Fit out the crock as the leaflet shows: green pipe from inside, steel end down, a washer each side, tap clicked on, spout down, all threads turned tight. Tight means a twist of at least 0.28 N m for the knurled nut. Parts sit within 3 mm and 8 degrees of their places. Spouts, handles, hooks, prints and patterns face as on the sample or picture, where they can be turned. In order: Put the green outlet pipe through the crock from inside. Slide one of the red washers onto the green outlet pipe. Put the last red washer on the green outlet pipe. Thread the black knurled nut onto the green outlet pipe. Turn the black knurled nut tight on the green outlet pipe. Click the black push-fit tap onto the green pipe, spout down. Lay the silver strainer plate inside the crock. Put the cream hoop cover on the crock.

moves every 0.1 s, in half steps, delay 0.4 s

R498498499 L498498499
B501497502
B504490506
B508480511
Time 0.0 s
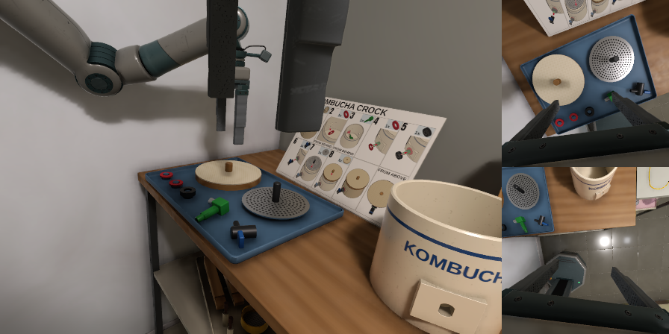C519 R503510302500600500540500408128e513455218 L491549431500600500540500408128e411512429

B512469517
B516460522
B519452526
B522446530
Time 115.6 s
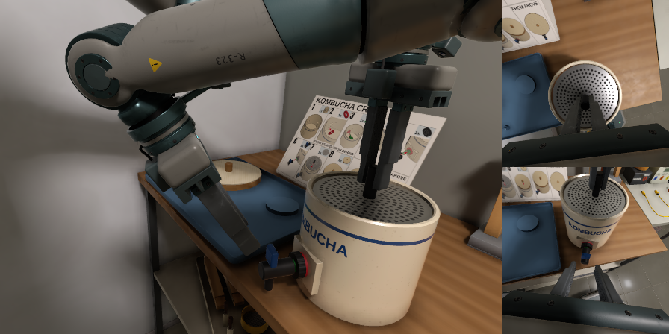C519 R505561334553583516530500405045e547480302 L553545349500600500551500414018e476484383

L499534498
L499516498
L499508498500500500520
hold
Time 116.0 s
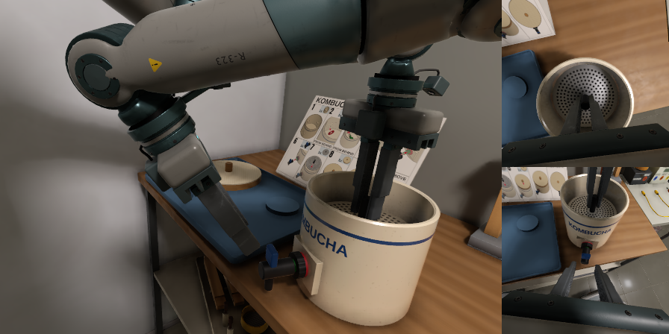C519 R505561334553583516530500405045e547480302 L553560349500600500551500414018e474491380

hold
hold
hold
hold
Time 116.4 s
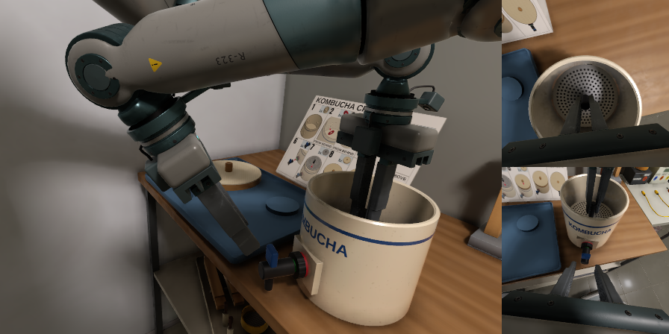C519 R505561334553583516530500405045e547480302 L553563349500600500551500414038e474492380

L499474496
L499448496e509472512
L499412498
L498388501
L495378514
L488384532500498500510
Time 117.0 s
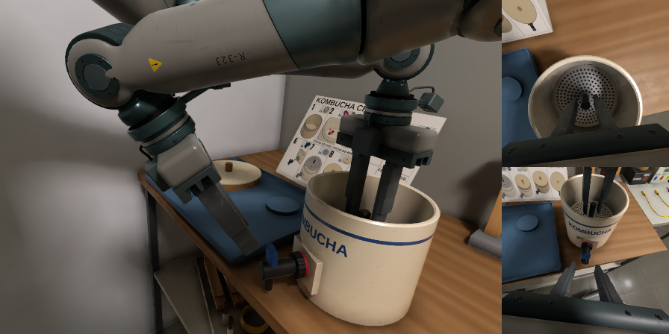C519 R505561334553583516530500405045e547480302 L553563349500600500551500414038e474492380

L474420567502496499500
L460460598502494499500
L449494619502494499500
L441512629e415488553
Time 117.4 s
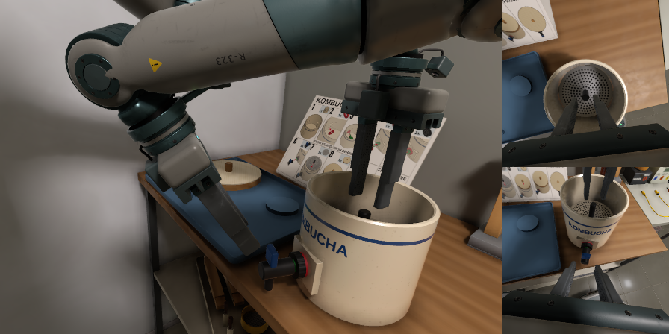C519 R505561334553583516530500405045e547480302 L553546350501600500551500414038e475483385

L437522630501496498500
L437524630501496498500
L434526627502496499500
L434526627502496499500
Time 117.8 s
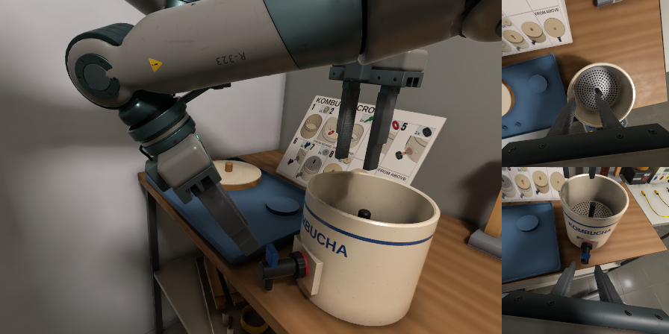C519 R505561334553583516530500405045e547480302 L547539365501600501553500415048e464480393

L432528626502496499500
L432530626502496499500
L429532624500496500500
L429532624e437492519
